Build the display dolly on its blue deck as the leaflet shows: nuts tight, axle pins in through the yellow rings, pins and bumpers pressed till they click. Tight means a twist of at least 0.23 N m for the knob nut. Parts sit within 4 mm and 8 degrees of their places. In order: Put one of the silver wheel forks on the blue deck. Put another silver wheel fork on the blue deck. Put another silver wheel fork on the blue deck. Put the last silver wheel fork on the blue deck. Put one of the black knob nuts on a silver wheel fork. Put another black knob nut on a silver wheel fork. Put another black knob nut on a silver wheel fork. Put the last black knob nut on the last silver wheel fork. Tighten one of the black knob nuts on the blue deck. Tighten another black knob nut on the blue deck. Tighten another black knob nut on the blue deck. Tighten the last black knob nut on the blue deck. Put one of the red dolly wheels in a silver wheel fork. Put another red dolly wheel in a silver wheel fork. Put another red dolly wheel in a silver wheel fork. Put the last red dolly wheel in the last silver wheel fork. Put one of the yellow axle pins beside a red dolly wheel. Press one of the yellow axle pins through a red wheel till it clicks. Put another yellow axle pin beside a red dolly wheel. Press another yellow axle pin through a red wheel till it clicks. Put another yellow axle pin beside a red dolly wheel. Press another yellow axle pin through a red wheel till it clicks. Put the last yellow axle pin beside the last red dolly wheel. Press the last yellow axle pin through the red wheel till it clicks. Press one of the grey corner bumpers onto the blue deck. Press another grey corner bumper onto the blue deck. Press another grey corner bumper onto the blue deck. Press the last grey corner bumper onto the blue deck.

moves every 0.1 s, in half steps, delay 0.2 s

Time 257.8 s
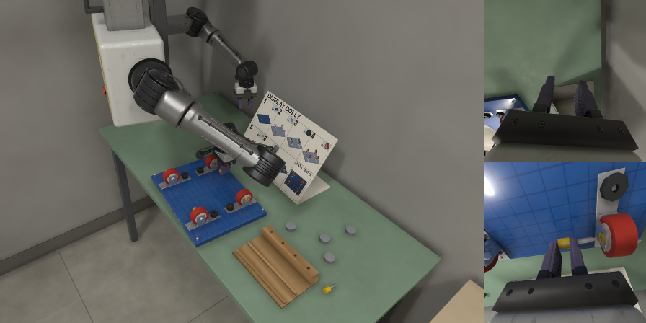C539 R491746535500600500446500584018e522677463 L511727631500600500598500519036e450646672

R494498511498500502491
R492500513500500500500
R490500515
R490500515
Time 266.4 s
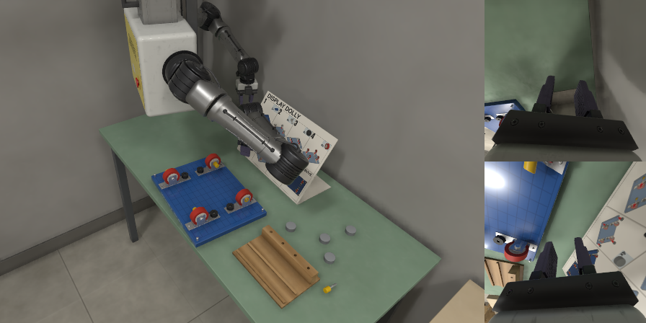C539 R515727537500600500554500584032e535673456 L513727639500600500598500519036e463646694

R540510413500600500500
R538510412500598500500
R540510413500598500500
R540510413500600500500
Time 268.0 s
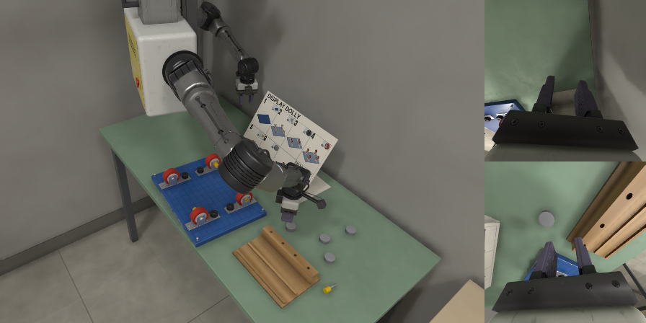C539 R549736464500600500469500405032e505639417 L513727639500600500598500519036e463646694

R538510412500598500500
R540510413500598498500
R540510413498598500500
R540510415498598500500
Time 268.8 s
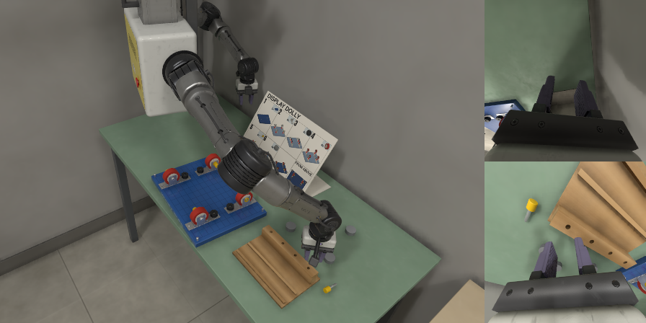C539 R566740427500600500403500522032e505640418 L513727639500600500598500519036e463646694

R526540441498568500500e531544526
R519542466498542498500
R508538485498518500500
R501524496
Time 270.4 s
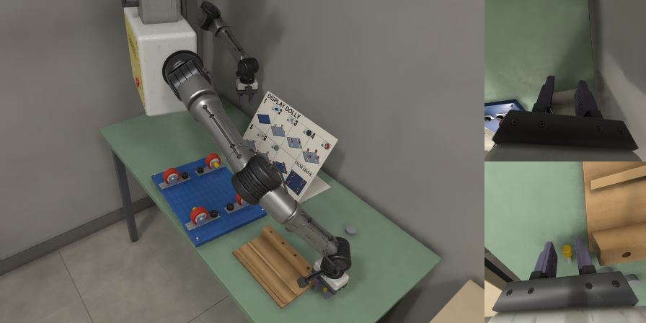C539 R574757410499600500442499582032e513658426 L513727640500600500598500519036e463646694

hold
hold
R500500500498500500483
R500500500
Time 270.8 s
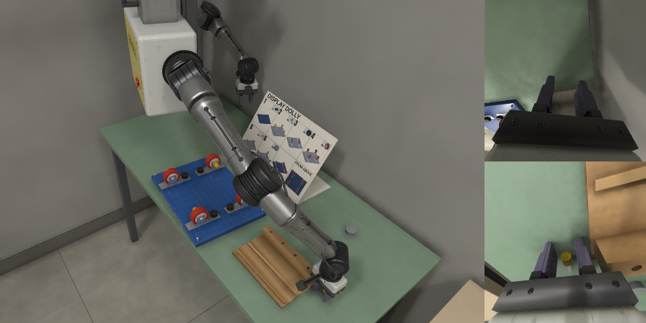C539 R574761410500600500442500582032e514662428 L513727640500600500598500519036e463646694

R500500500500500500500
hold
hold
hold
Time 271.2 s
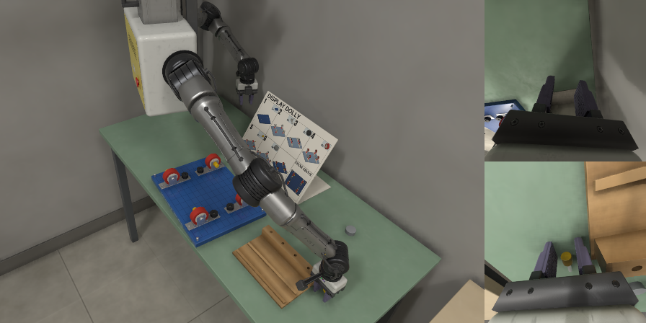C539 R574761410500600500442500582028e514662428 L513727639500600500598500519036e463646694

hold
hold
R500482500
R500462502500498500500
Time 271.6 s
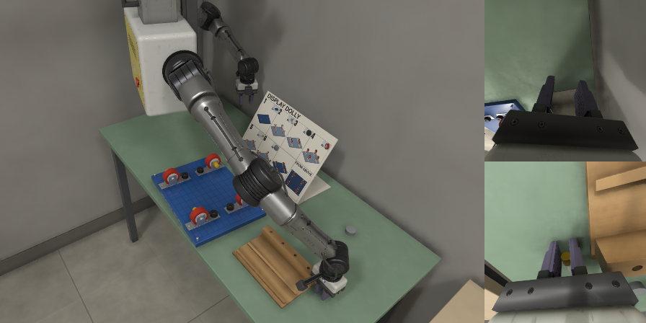C539 R574761410500600500442500582017e514662428 L513727639500600500598500519036e463646694

R495436507500494500500
R488420516500490500500
R477422531502480498500
R467434548502470498500
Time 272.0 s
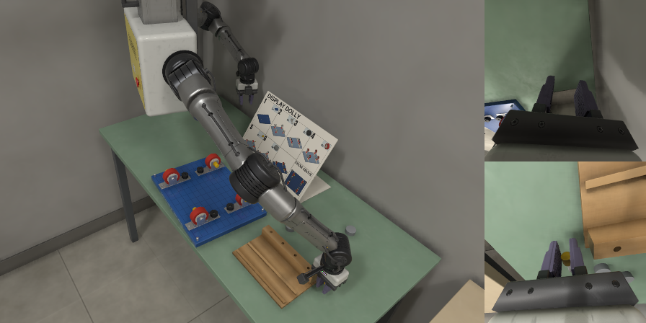C539 R573751411500600499440500580017e512655424 L513727640500600500598500519036e463646694

R455454562504462499500
R450472572504456499500
R445488575504454499500
R443496577504452499500
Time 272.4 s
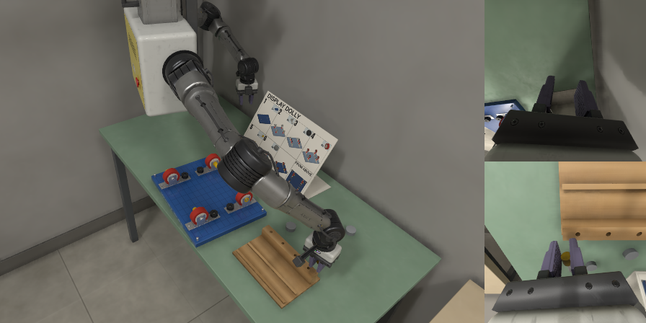C539 R565738422501600501423500564017e504639417 L513727639500600500598500519036e463646694

R443500577504452499500
R445500579504452501500
R445500577504452501500
R445500577506452501500
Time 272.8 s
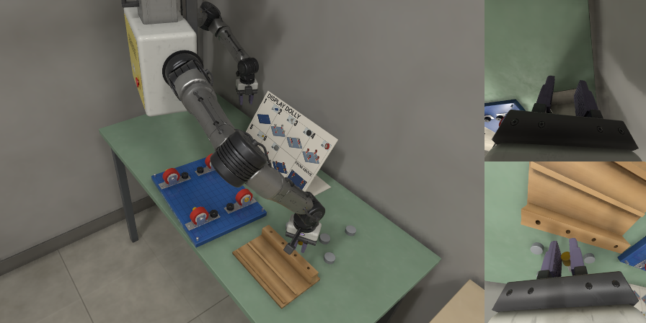C539 R553737438502600503406501533017e501632415 L513727639500600500598500519036e463646694

R443500577506452501500
R443500577504452501500
R445502577504452501500
R445502577504454501500
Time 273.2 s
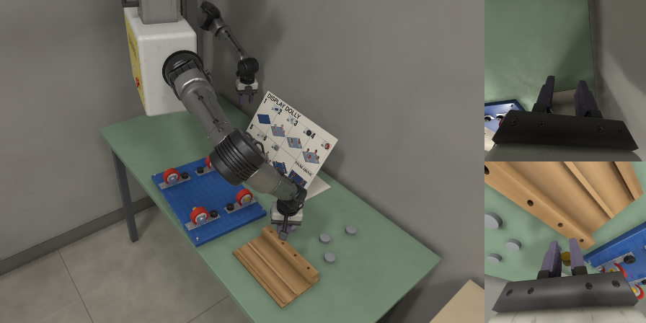C539 R541737455500600507400500497017e500631415 L513727639500600500598500519036e463646694

R445508575504454501500
R446516571504454503500
R453534562504460503500
R463546549504470503500
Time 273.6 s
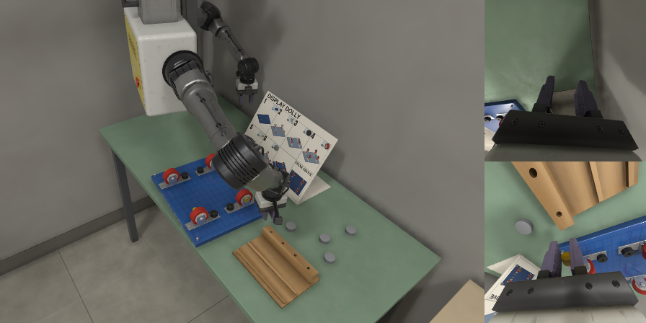C539 R529738471497600509407500463017e501635415 L513727639500600500598500519036e463646694

R480546527502484502500
R495536507
R500520498
hold
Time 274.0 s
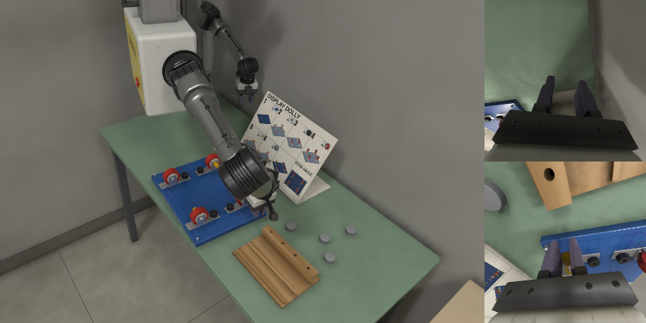C539 R523747480494599509416500446017e505646418 L513727640500600500598500519036e463646694

hold
hold
R497500504500500500491
R495500507500500500491
R492500513500502500491
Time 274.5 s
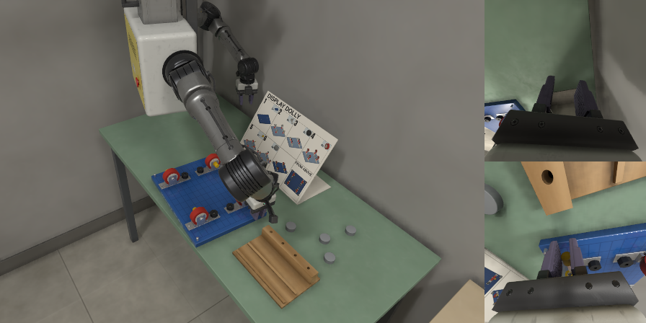C539 R523749480494599509415500447017e505648419 L513727639500600500598500519036e463646694

R492500515
R490500515
R490500517
R487500522502498500500
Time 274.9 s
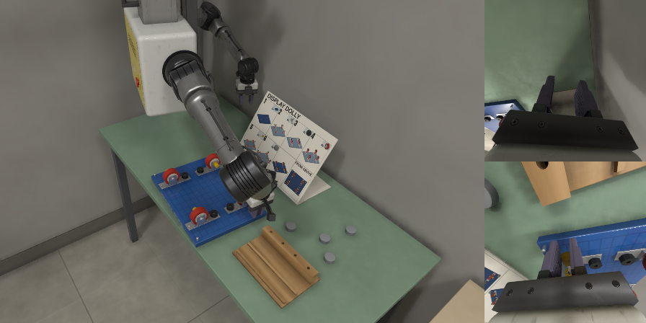C539 R521749482494599509415500447017e505649419 L513727639500600500598500519036e463646694

R485502520e507506505
R490502513
hold
hold
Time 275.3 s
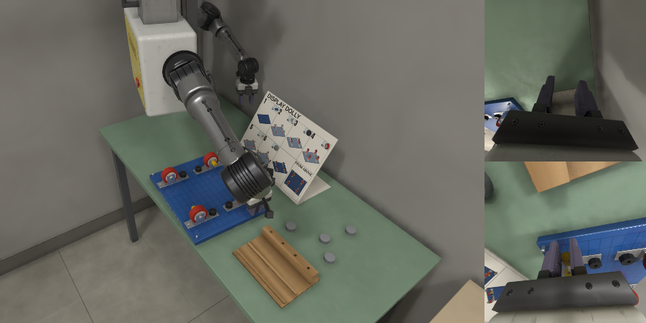C539 R520749485494599509415500447016e506650420 L513727639500600500598500519036e463646694

hold
hold
hold
hold
